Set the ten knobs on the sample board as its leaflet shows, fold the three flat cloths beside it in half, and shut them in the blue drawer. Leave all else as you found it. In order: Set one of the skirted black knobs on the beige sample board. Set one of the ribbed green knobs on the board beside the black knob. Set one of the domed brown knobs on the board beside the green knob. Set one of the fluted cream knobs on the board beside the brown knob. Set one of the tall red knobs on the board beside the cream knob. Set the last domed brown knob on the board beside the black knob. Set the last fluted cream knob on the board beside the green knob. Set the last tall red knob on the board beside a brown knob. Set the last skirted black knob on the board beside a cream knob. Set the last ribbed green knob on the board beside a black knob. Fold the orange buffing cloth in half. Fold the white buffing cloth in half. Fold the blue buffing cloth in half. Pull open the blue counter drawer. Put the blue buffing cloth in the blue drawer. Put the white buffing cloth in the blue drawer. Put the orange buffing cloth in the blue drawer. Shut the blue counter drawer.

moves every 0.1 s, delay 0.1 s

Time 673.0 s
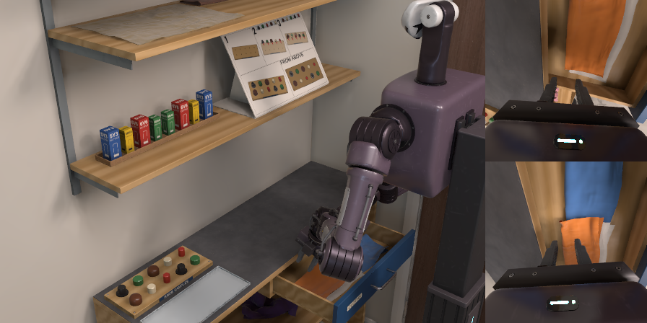C527 R584785664475595520573532439033e683709674 L548783626476595520573532439036e562707527

R512479489497500496500 L504473490496500496500
R510485492497500497500 L502479493497500497500
R506491495498500498500 L502488496498500498500
R503496498 L501495498
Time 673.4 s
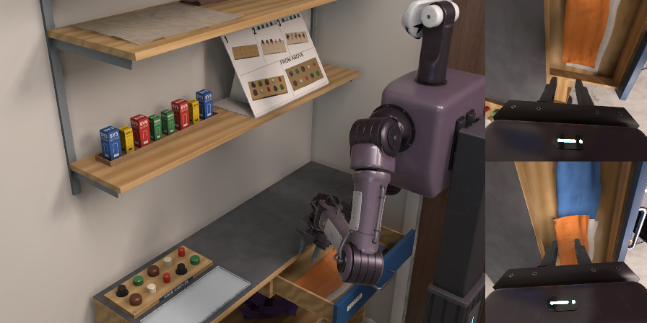C527 R588778660480597516574525438033e686709670 L549773623481597516574525438036e571708525

hold
hold
R500499499
R501499499 L501499499
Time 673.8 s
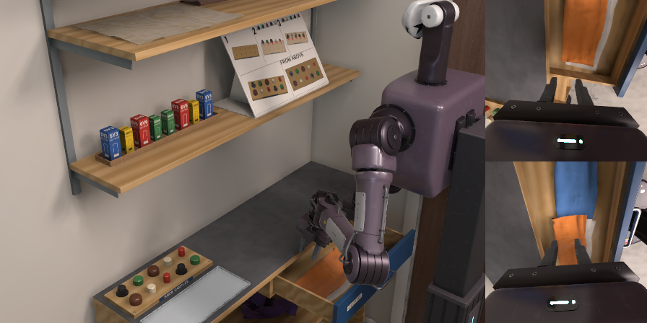C527 R589777660481597515575524438033e687709669 L549772623482597515574524438036e573709526

R503500496
R507501493500500499497
R513502488499500498500
R518503483498500498500
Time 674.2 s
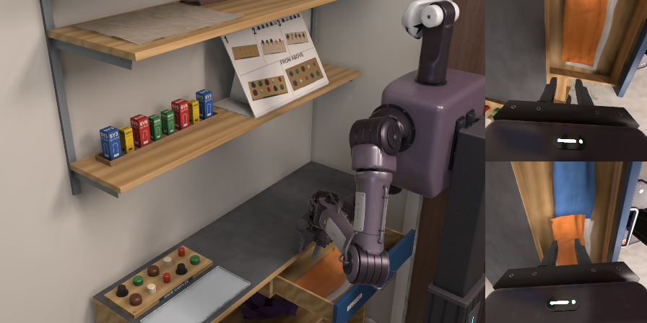C527 R590777658482597516575524438033e687709670 L549772623481597516574524438036e573708525

R520503480
R520503479498500499500
R519504481498500498500
R520504480498500497500
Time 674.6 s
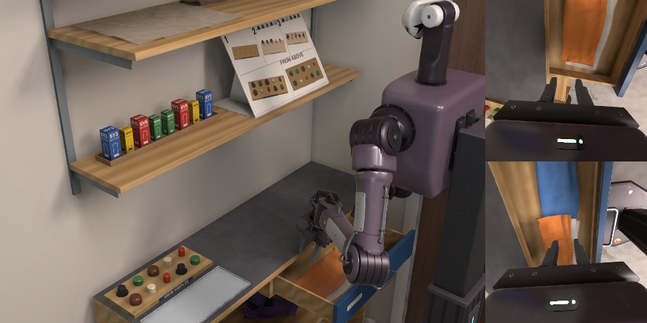C527 R598779651484598513575521437030e690706674 L549772623481597516574524438036e573708525

R519503480
R520503480499500498500
R519504481498500498500
R519506481
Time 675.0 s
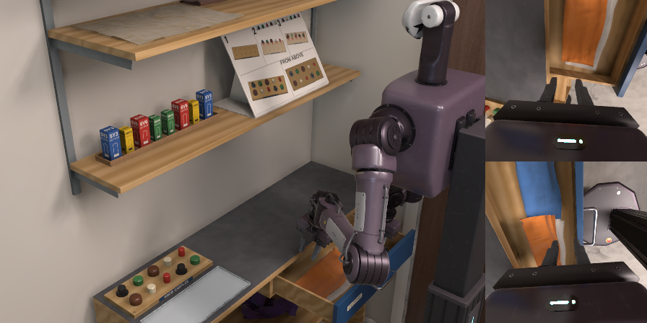C527 R607780642488599511576517437030e690704678 L549772623481597516574524438036e573708525

R518510482
R517513485501500501497e490502508
R516515486501500502500
R515517487502500502500
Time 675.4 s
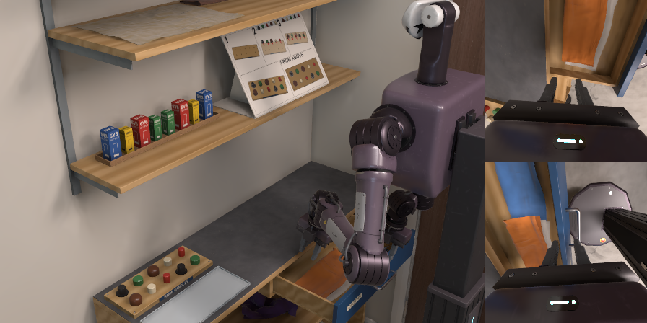C527 R615785635488599510576516437030e687703682 L549772623481597515574524438036e573709525

R511519491504500503500
R507522494504500505500
R503524498505500507500e485508496
R500524500507500508500e483510493
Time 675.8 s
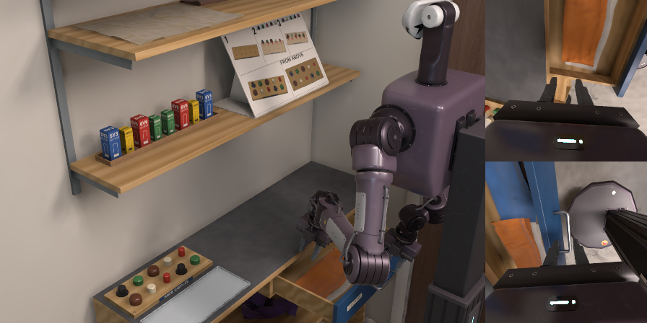C527 R620795631481597516574524438027e679707682 L549772623481597515574524438036e573709526

R497523502507500508500e484511488
R497521502507500508500
R497517503508500510500
R497513503509500510500
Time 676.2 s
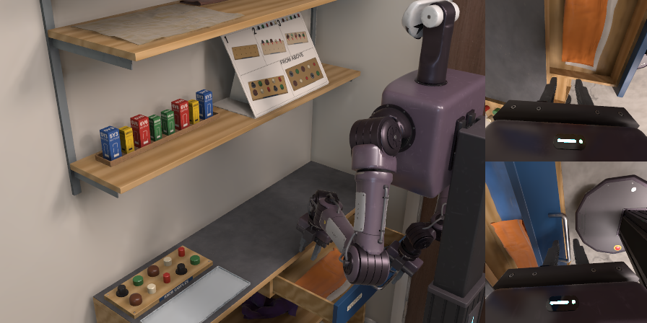C527 R619804632471592525571538441027e674711678 L549772623481597515574524438036e573709526

R497509502507500508500
R498505501504500505500
R499502501502500502500
hold
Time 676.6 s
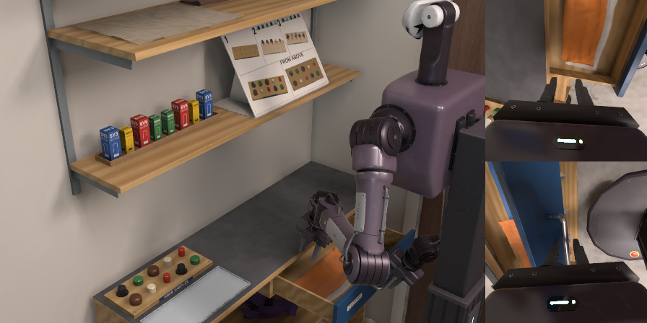C527 R617809633460585534565553445027e671714671 L549772622481597516574524438036e573709526

R501500499
hold
R501500499500500500473
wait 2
R501499500
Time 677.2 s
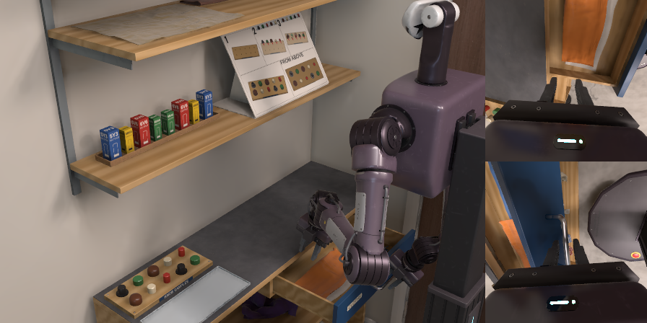C527 R617809633459585534565553446027e671714671 L549772623481597516574524438036e573709526

hold
hold
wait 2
R499500501
R497500503
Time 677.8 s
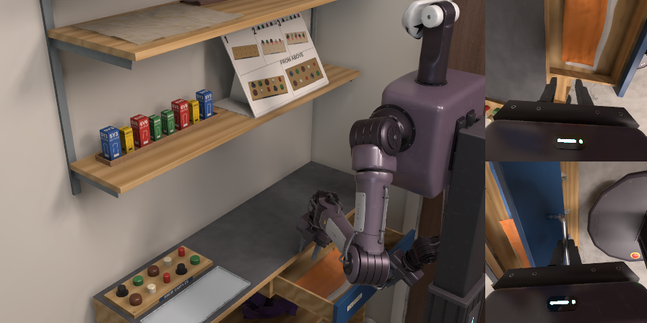C527 R617809633460585534566553446010e671714671 L549772622481597516574524438036e573709526

R494499505
R491499508e495499507
R488499511e494498509
R486499513e496498508
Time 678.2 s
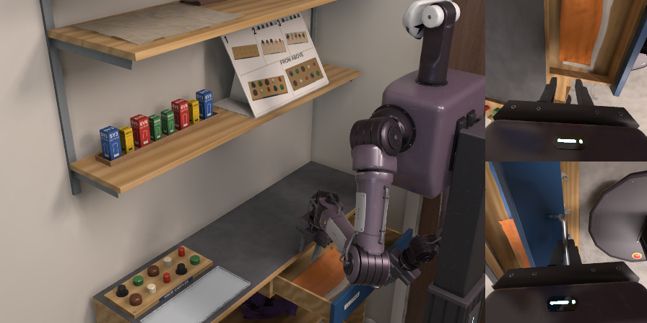C527 R614809636460585534566552446010e670714673 L550772622481597516574524438036e573709526

R484499514e497498508
R483499515e496497509
R482499516e496497508
R481499516e496497508
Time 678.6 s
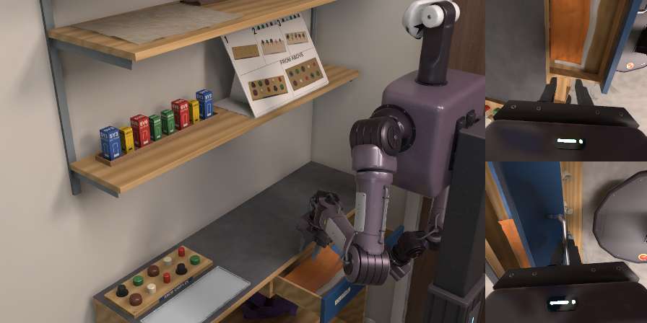C527 R607809642460585534566552446010e668712677 L549772622481597516574524438036e573709526

R482499516e496498507
R482499515
R482499515
R483499515e503500499
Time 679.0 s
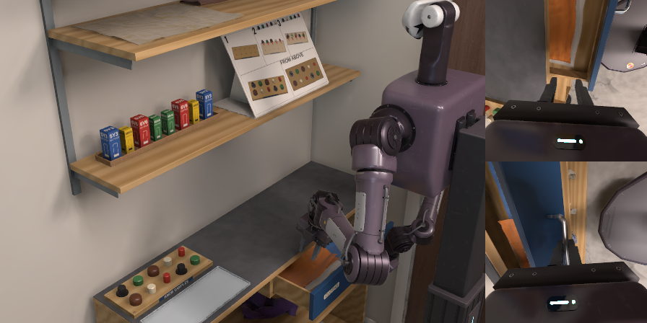C527 R599809647460585534566552446010e667712679 L549772623481597516574524438036e573709526

R483499515
R483499514
R483499515e499500499
R483499515e502502496
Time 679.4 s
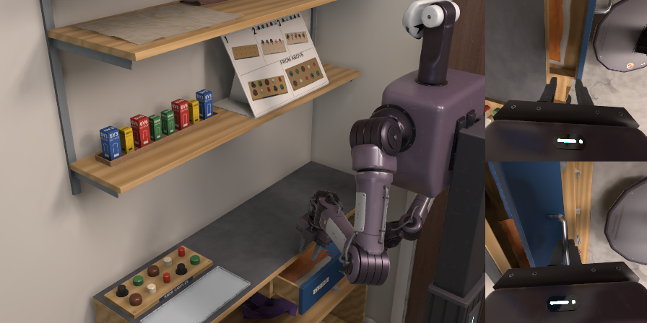C527 R591809655460585534566552446010e668711680 L550772623481597516574524438036e573708526

R483499514
R483499514
R483499514
R483499514
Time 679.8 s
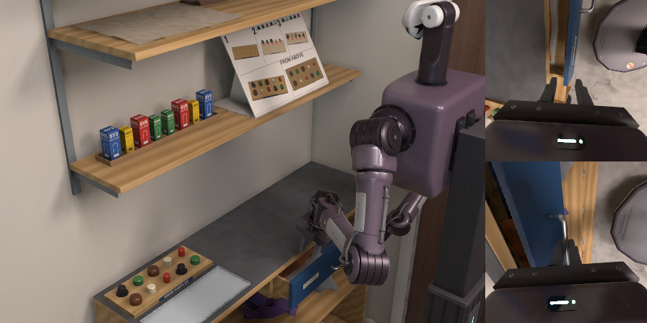C527 R583809661460585533566552446010e667712680 L550772623481597516574524438036e573709525

R484499513e498502495
R485499512e498503494
R488499511
R489499509
